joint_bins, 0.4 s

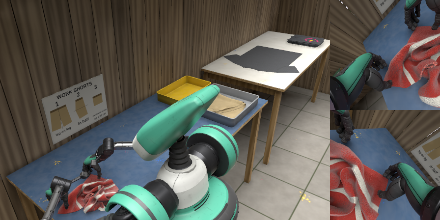R joints 63 23 -61 82 37 -66 34, 614 -37 35, 0 0 -100, 95 30 0, 47, tips 15 16 125, 21 78 125, 4 78 125, -13 79 121, -27 80 110. L joints 69 49 -74 100 45 -59 46, 579 161 37, 1 0 -100, -98 19 -1, 47, tips 15 -16 124, 21 -78 126, 4 -78 125, -12 -78 122, -28 -80 109. Torso joints 236. Base. Camera -384 581 1035, 56 -66 -50, -77 -63 -3

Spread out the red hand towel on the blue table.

126 127 127 126 126 132 128 125 128 128 128 128 128 128 128 128 128 128 128 128 128 128 128 125 127 128 126 124 131 131 126 128 128 128 128 128 128 128 128 128 128 128 128 128 128 128 128 128 128 128
